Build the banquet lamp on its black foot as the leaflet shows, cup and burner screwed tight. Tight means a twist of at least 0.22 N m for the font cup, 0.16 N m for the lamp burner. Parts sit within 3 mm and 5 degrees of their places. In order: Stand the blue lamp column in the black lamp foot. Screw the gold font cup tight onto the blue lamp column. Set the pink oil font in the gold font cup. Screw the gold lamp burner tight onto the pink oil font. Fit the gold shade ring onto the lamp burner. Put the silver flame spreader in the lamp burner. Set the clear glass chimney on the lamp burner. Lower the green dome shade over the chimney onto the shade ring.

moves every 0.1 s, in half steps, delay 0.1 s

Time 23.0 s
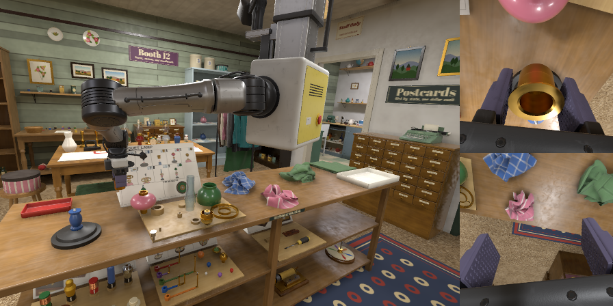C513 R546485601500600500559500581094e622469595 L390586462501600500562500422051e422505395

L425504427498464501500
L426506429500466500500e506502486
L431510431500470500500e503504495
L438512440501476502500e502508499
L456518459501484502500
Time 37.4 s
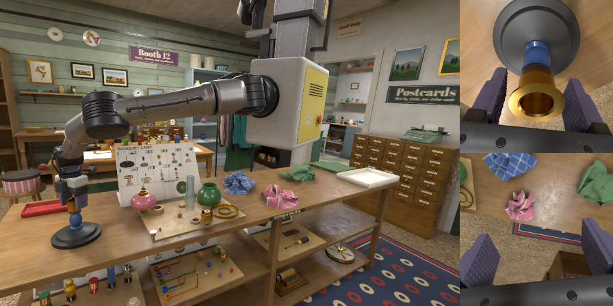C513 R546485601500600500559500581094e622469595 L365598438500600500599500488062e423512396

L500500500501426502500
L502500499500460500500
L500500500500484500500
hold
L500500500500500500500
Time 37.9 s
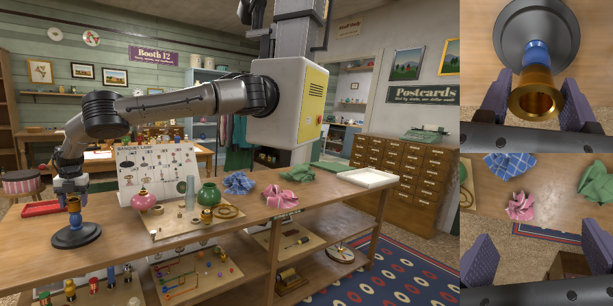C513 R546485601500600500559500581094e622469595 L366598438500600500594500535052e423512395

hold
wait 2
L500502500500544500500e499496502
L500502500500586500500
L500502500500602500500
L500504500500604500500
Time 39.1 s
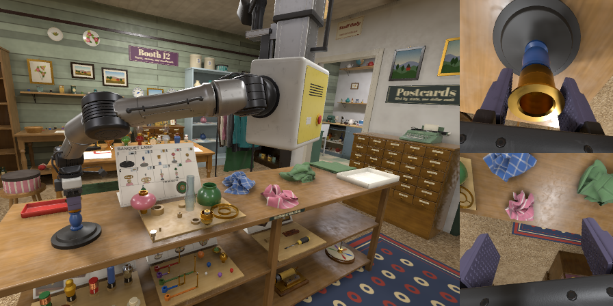C513 R546485601500600500559500581094e622469595 L366598438499600500543500410051e423513395

L500504500499604498500
L500504500498606499500
L498504501498604501500
L498504501498604501500e499500504
L498504501498604501500
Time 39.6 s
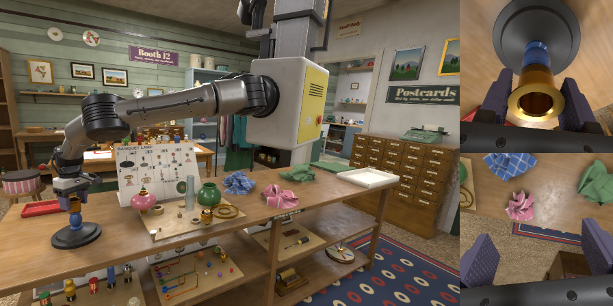C513 R546485601500600500559500581094e622469595 L366598438500600500449500414051e423513395

L499504502498606501500
L499504502498606501500
L499504502498604501500e498498507
L499504502498604501500
L499504502500604500500
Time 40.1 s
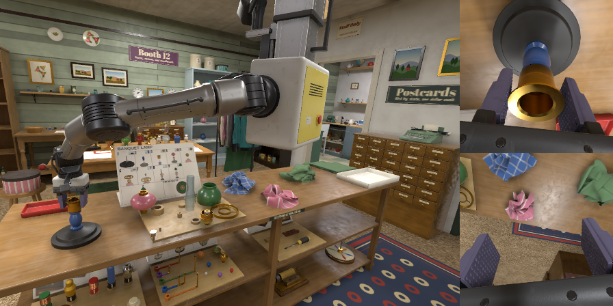C513 R546485601500600500559500581094e622469595 L366598438500600500401500485051e423513395

L501504502501604502500
L501504502500604500500
L501504502500604500500e499498502
L501504502500606500500
L501504502500604500500
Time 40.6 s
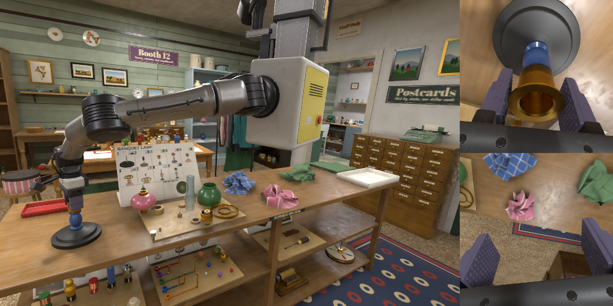C513 R546485601500600500559500581094e622469595 L366598438500600500440500580051e423513395

L501504502500604500500
L501504502500604500500e501500502
L501504502500604500500
L501504502500598500511
L501504502500562500500
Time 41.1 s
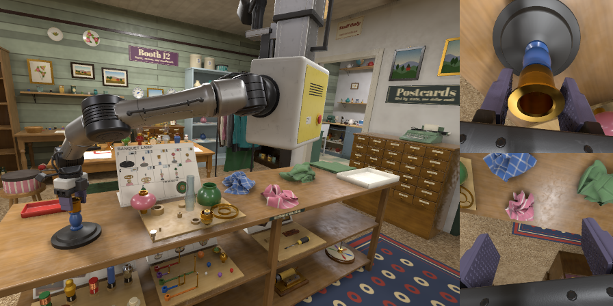C513 R546485601500600500559500581094e622469595 L365598438500600500531500595051e423514394

L501504502500522500500
hold
hold
hold
hold
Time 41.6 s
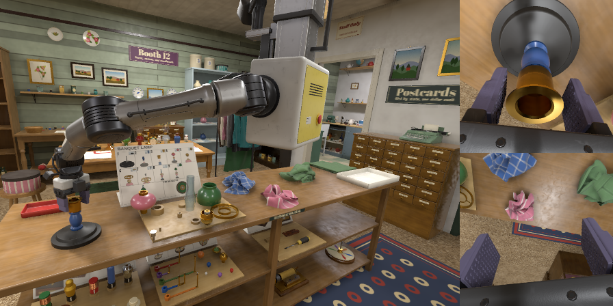C513 R546485601500600500559500581094e622469595 L366599439500600500540500592062e423514395

hold
L499498498500454500500
L499496498500408500500e498492501
L499498498500390500500
L500498500500390500500
L502500499500390500500
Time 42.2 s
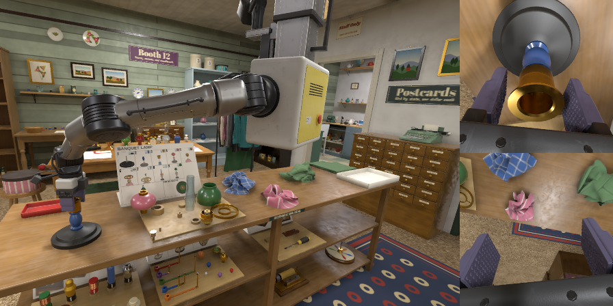C513 R546485601500600500559500581094e622469595 L365598438500600500477500597062e423514395

L500500500500390500500e500496500
L498500501500390500500
L498498501500390500500
L502500499500390500500e497496503
L502502499500388500500
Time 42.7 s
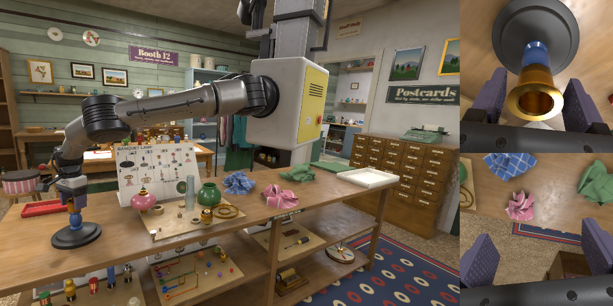C513 R546485601500600500559500581094e622469595 L366598438500600500402500520062e423513395

L500500500500388500500
L500500500500390500500
L500500500500390500500e499494502
L500500500500390500500
L498498501501390502500
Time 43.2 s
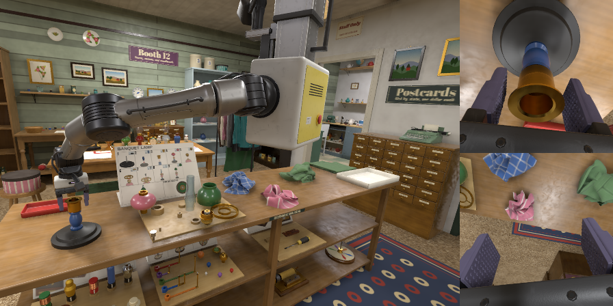C513 R546485601500600500559500581094e622469595 L366598438500600500426500433062e423513395

L499500498500390500500
L500500500500388500500e499496502
L501500502500388500500
L501500502500390500500
L501502498500390500500e500496500
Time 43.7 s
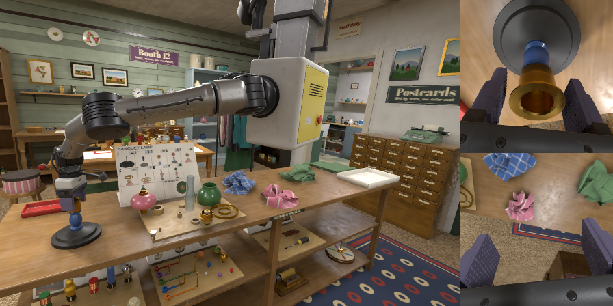C513 R546485601500600500559500581094e622469595 L366598438500600500531500405062e423513395

L499500498501390502500
L499498502501390502500
L500500500500390500500
L502502499500390500500e499496502
L500500500500390500500
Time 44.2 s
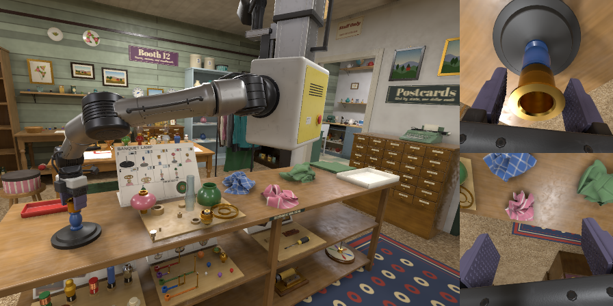C513 R546485601500600500559500581094e622469595 L366598438500600499597500478062e423512395

L500498500500396500480
L500500500500426500500
L500502500500460500500
L500500500500484500500e499494502
hold
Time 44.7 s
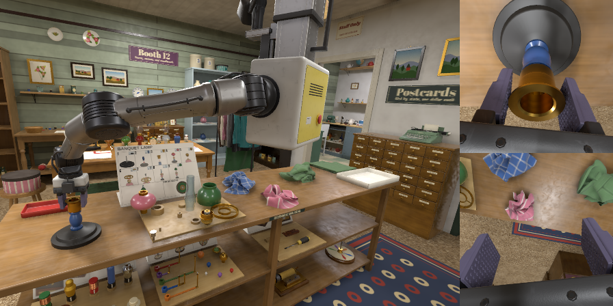C513 R546485601500600500559500581094e622469595 L366598438500600499594500535051e422512396

hold
hold
hold
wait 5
L500500500500544500500
L498500501500586500500
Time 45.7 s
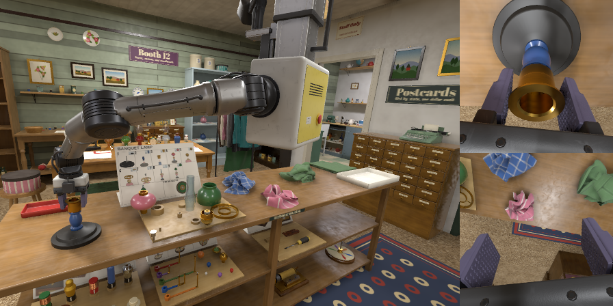C513 R546485601500600500559500581094e622469595 L366598438500600499597500523050e422512396

L498500501500602500500
L498500501500604500500e500500500
L498500501500606500500
L498502501500604500500
L498502501500604500500e499500502
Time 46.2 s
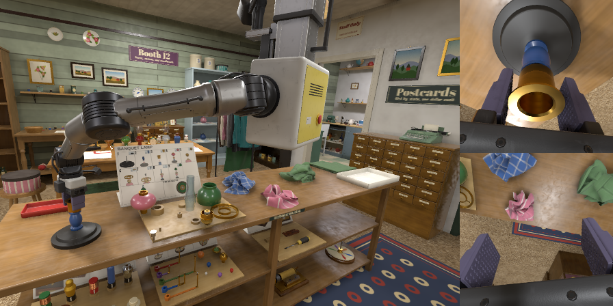C513 R546485601500600500559500581094e622469595 L365598438500600500574500432050e423513395

L498502501500604500500
L498502501499604498500
L498502501499604498500
L498502501500604500500e502500499
L498502501500604500500
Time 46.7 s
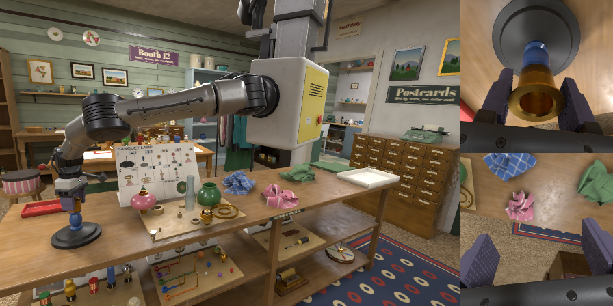C513 R546485601500600500559500581094e622469595 L365598438500600500485500401050e423513395

L501502502500604500500
L501502502500604500500
L501502502500604500500e499498502
L500502500500604500500
L500502500500604500500
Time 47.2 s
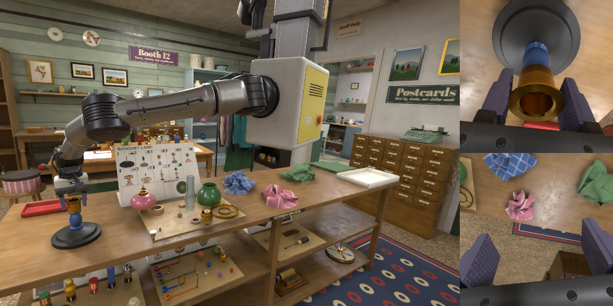C513 R546485601500600500559500581094e622469595 L366598438500600500410500457050e423513395

L500502500500604500500
L500502500500606500500e499500502
L500502500500604500500
L500502500500604500500
L500502500500604500500
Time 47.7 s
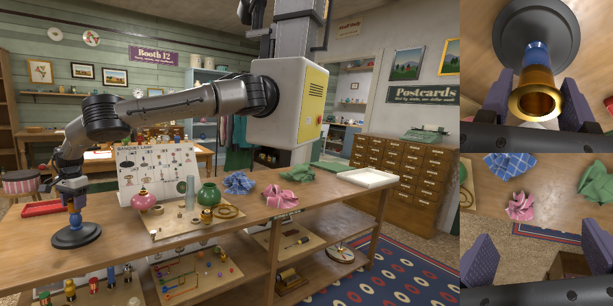C513 R546485601500600500559500581094e622469595 L366598438500600500414500551050e423514395

L500502500500604500500e499498502
L500502500498604501500
L500502500498604501500
L500502500500604500500
L499502498500604500500e500500500
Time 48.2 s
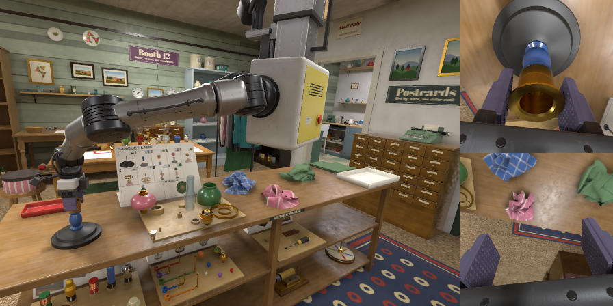C513 R546485601500600500559500581094e622469595 L366598438500600500494500600050e423514394

L499502498500598500512
L499502498500562500500
hold
hold
L500500500500500500500
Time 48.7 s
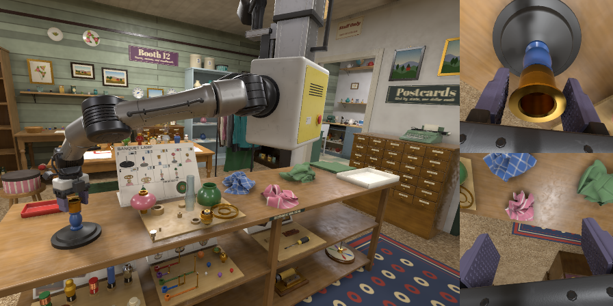C513 R546485601500600500559500581094e622469595 L366599438500600500540500592062e423514394

hold
hold
hold
L501498502500454500500
L499498502500408500500
L498498501500390500500e495494506
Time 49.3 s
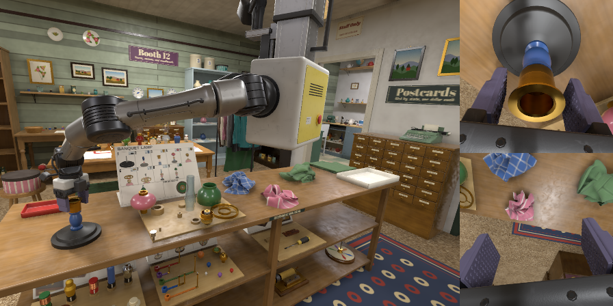C513 R546485601500600500559500581094e622469595 L365598438500600500508500600062e423514394

L500500500500388500500
L500498500500388500500
L502500499500390500500
L500500500500390500500e499496502
L500500500500390500500
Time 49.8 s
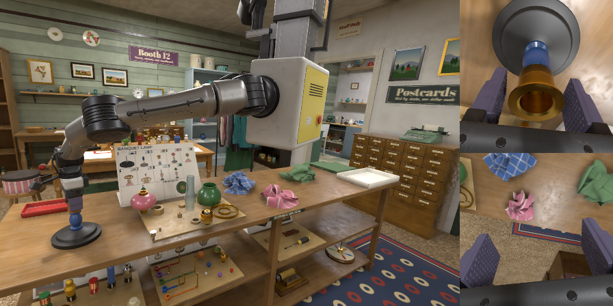C513 R546485601500600500559500581094e622469595 L366598438500600500418500558062e423514395

L498500501500388500500
L500502500500388500500
L502500499500388500500e497494503
L501500502500390500500
L499498502500390500500
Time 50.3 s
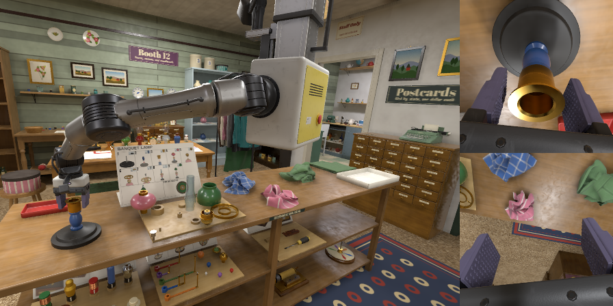C513 R546485601500600500559500581094e622469595 L365598438500600500409500458062e423513395

L500500500500390500500
L502500499501390502500e499496498
L500500500500390500500
L498500501500388500500
L500500500500390500500e500498500
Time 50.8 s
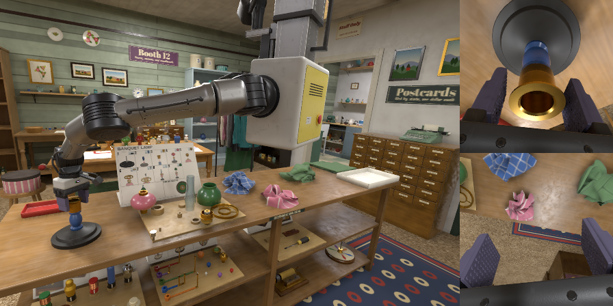C513 R546485601500600500559500581094e622469595 L365598438500600499479500402062e423513395

L502500499501390502500
L500500500501390502500
L500500500500390500500e499496502
L500500500502388499500
L498498501500388500500
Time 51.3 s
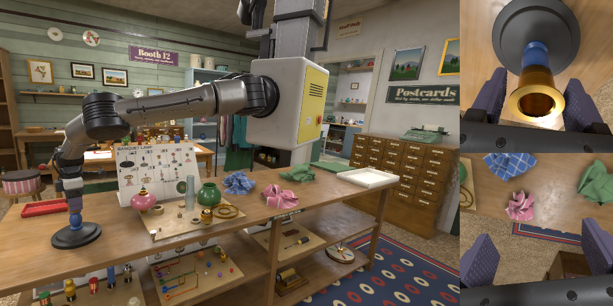C513 R546485601500600500559500581094e622469595 L365598439500600500580500440062e423512395

L501502498500390500500e499496502
L502502499500390500500
L500500500500396500480
L500500500500426500500
L500500500500460500500
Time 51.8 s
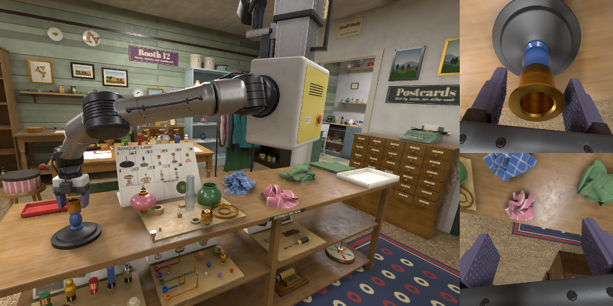C513 R546485601500600500559500581094e622469595 L365598438500600500596500528062e423512396

L500500500500484500500
hold
hold
hold
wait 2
L500502500500546500500e499494502
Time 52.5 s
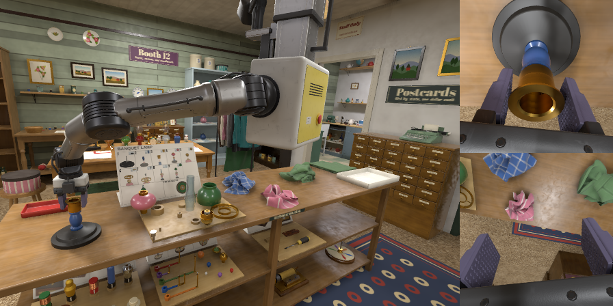C513 R546485601500600500559500581094e622469595 L366598438500600500594500535051e423512396

L500502500500590500500
L500502500500608500500
L500502500500610500500
L500502500500610500500e500502500
L500502500500608500500
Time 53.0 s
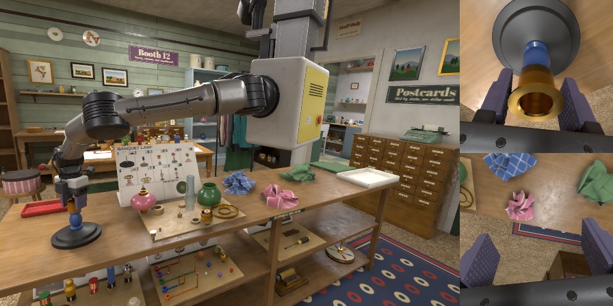C513 R546485601500600500559500581094e622469595 L366598438500600500589500454051e423512395

L500502500500610500500
L500502500500610500500e499500502
L500502500500610500500
L500502500500608500500
L500502500500608500500
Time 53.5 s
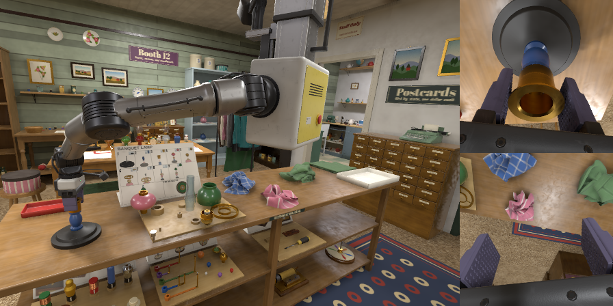C513 R546485601500600500559500581094e622469595 L366598438500600500507500400051e423513395

L500504500500610500500
L500504500500610500500e499500502
L500504500500608500500
L500504500500608500500
L500504500500610500500
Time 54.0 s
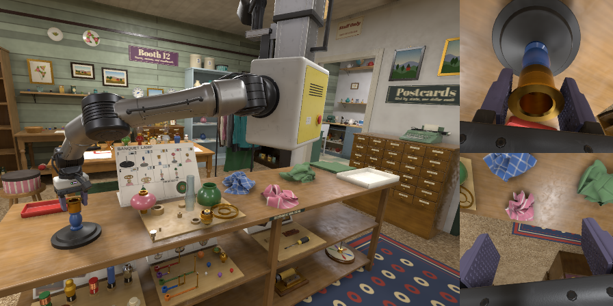C513 R546485601500600500559500581094e622469595 L366598438500600500425500434051e423513395

L500504500500610500500e497500505
L500504500498608501500
L500504500498608501500
L500504500500610500500
L500504500500608500500
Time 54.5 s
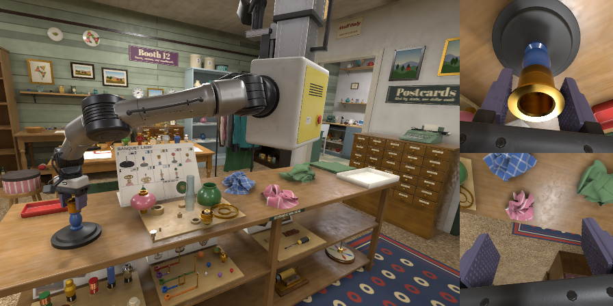C513 R546485601500600500559500581094e622469595 L365598438500600500408500539051e423514395

L500504500500604500500e499498502
L500504500500582500500
L500504500500558500500
L500506500500546500500
L500506500500542500500
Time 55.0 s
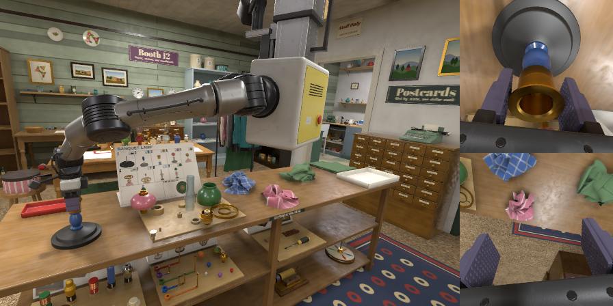C513 R546485601500600500559500581094e622469595 L365599438500600500458500591051e423514395

L500506500500542500500
L502506501500542500500
L502506501500542500500
L502504499500542500500
L500504500500542500500
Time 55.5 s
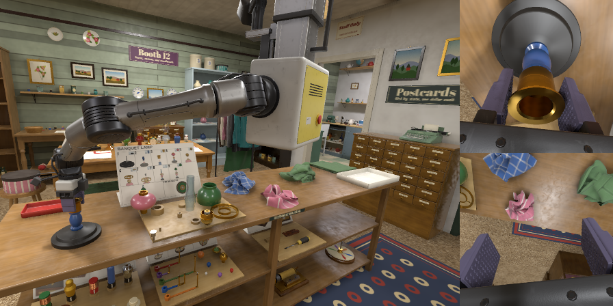C513 R546485601500600500559500581094e622469595 L365599438500600500494500600050e423515395

L500504500500540500500
L502502501500526500500e499496502
L502502501
hold
hold
